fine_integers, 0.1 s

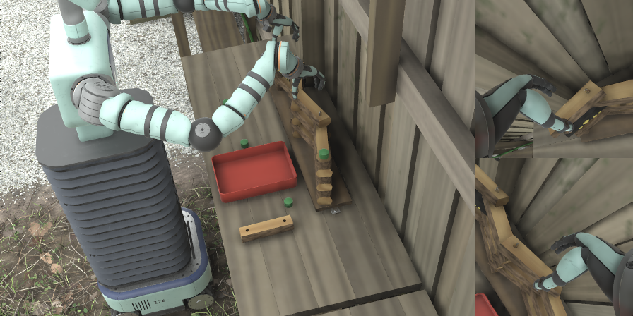R 636 -219 245, -1 0 -100, 96 27 -1, 66, tips 13 0 105, 21 78 106, 5 79 105. L 639 42 246, -1 0 -100, -95 -30 1, 66, tips 12 0 105, 20 -79 105, 5 -78 105. Base. Camera 285 -1520 1372, 6 70 -72, 97 -20 -11
63648,-21930,24540,-18993,-24944,101,6623,1312,-28,10470,2058,7816,10571,544,7893,10536,63877,4237,24606,25254,-18536,-151,6555,1236,-33,10480,1961,-7895,10519,490,-7801,10545,0,0,0

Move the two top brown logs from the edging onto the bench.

64202,-21516,24228,-18967,-25040,-9,6637,1317,-40,10488,2053,7781,10564,536,7896,10456,64514,4436,24260,25352,-18473,61,6569,1230,-36,10478,1956,-7899,10516,486,-7818,10546,12,6,3
